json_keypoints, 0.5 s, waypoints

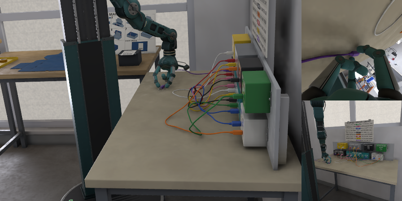R 33 309 9, 46 -45 -77, 55 -53 64, 35, tips 0 30 106, 21 12 153, -20 12 153. Base. Camera 1687 -303 554, -90 29 -33, 33 94 -7
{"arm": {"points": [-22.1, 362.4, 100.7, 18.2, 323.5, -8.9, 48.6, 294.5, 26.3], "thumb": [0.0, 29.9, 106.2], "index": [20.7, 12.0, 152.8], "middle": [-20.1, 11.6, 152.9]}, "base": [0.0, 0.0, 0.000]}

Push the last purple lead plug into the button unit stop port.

{"arm": {"points": [-22.2, 362.4, 100.8, 26.0, 316.0, 0.2, 40.8, 301.9, 17.3], "index": [-5.1, -2.6, 138.3], "middle": [6.1, -3.2, 138.0]}}
